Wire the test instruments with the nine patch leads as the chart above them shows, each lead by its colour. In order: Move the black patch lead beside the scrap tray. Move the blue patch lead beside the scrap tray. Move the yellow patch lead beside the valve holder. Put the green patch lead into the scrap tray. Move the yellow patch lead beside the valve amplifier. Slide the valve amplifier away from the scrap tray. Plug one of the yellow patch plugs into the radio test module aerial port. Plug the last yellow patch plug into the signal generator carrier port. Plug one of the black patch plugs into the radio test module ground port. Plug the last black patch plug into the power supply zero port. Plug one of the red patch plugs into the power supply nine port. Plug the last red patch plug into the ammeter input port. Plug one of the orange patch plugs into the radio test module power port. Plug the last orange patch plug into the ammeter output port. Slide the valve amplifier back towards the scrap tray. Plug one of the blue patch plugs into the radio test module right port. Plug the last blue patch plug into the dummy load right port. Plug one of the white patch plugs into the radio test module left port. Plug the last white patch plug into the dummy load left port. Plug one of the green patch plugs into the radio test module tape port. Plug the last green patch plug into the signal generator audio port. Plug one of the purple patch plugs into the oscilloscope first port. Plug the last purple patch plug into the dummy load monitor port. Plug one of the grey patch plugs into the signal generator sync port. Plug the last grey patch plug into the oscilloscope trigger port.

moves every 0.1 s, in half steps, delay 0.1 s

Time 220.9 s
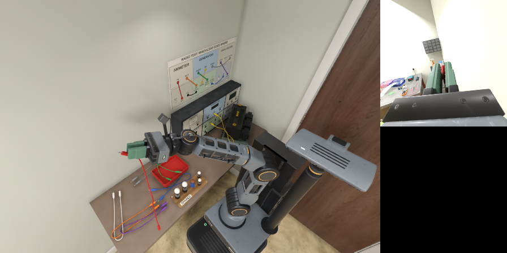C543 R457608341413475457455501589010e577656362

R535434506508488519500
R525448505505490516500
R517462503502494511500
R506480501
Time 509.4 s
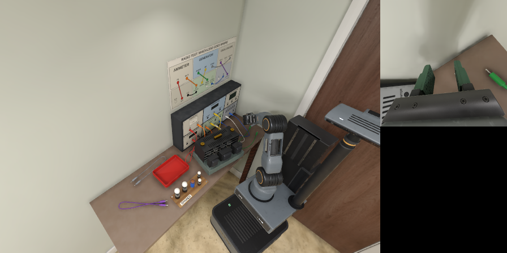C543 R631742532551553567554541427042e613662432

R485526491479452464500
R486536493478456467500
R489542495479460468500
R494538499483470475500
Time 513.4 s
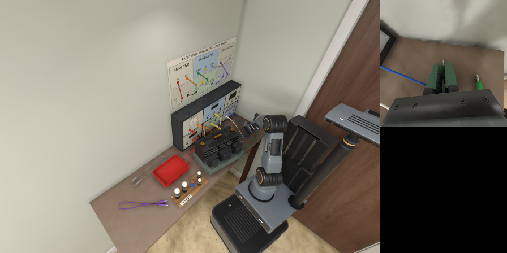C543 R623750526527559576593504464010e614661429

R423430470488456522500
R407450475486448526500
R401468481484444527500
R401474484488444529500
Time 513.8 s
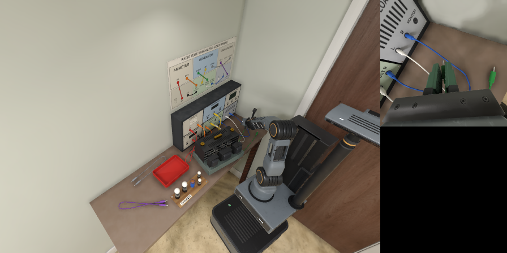C543 R608740521496567574598516491010e615657416

R401476484494444530500
R404478485498444530500
R404480482499444532500
R406484481500446533500
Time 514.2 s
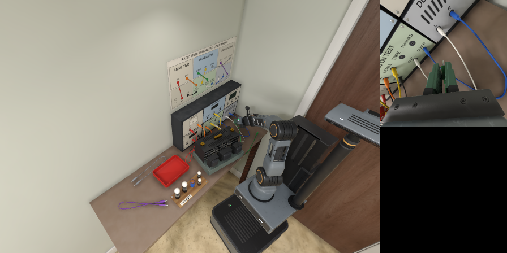C543 R585735517450563559586539532010e615657417

R407488482503450529500
R409494486504456528500
R421502500504468521500
R436506516504482514500
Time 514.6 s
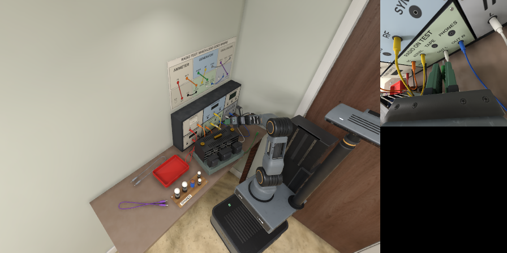C543 R567733515424550541564552556010e614659425

R450508526504492507500
R464508529
R480506518
R493502507
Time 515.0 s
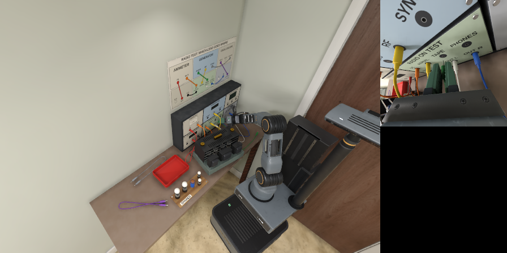C543 R559735520421547539561553560010e611662431

R500498500500500500500
hold
hold
R499500503501500502500
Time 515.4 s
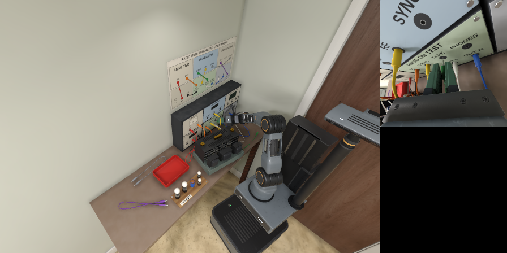C543 R559735520421547539560553560010e611662432

R498500504
R496500505501500502500
R493500507
R491500508
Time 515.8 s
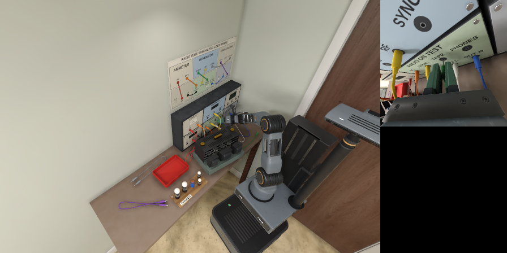C543 R558735521420545540560553560010e611663433

R493502507
R496500505
hold
hold
hold
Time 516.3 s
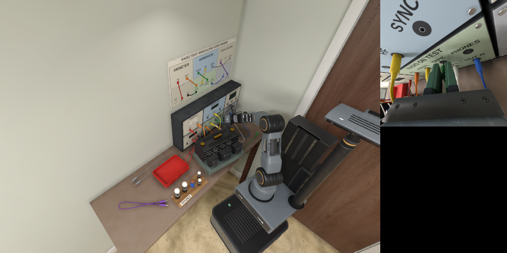C543 R557735522420546539560553560010e610663434

R494500506
R489500512
R486500514
R486500514
R483500518
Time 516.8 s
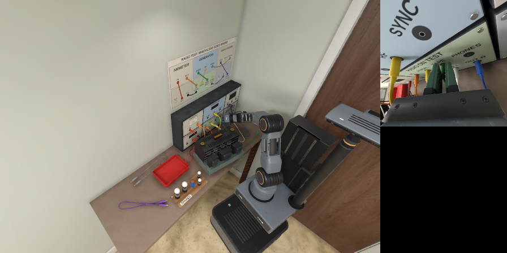C543 R556735523420546539560553560010e610664435

R482500519
hold
hold
R485498517
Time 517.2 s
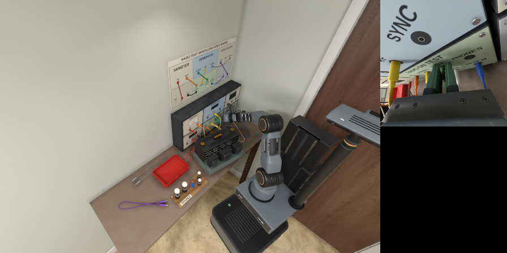C543 R555735524420547538560553560010e609664436

hold
R487498516
R493500507
R498500501504502502514
R500500500
hold
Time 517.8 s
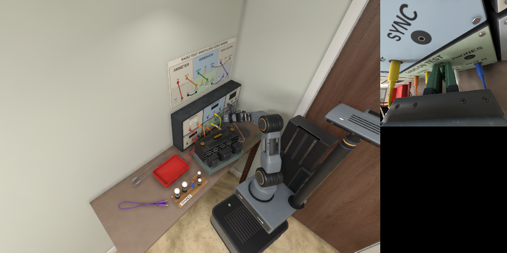C543 R555735524420546539560553560010e609664435

hold
hold
hold
hold
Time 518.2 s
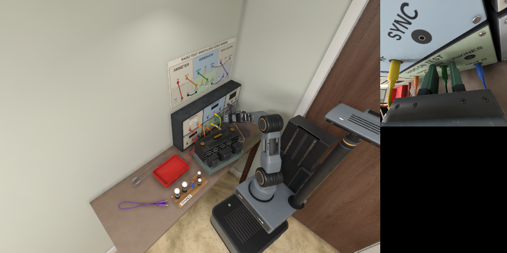C543 R555735524420545539560553560024e609664435

hold
R503498498500500500517
R518488491
R536480479
R555478459
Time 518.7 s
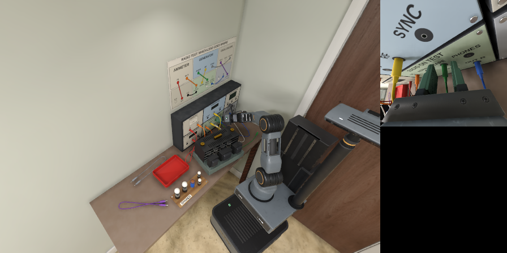C543 R558734523420545539560553560034e610663434

R562484442
R565486435
R564486437
R562488445498506497500
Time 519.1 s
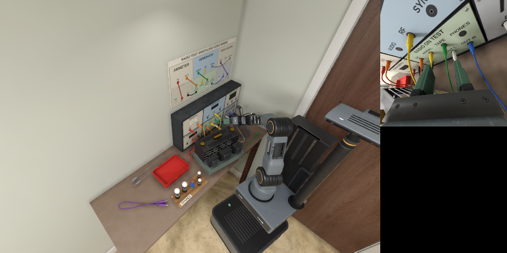C543 R572729509420545540560553560041e616658420

R560490456494514492500
R562498481493528483500
R570508504492542474500
R579518518495552470500
